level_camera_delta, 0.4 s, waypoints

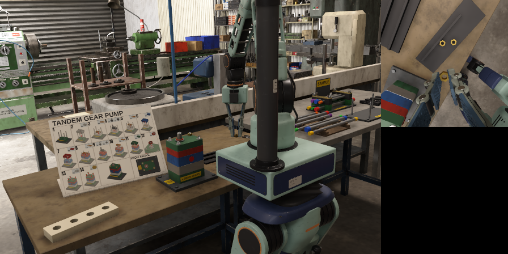R 159 435 1424, 1 100 1, 97 -1 -25, 16. Base. Camera 608, -1 27 96, 100 5 0

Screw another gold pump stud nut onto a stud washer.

R374438434499444500496 B500500500
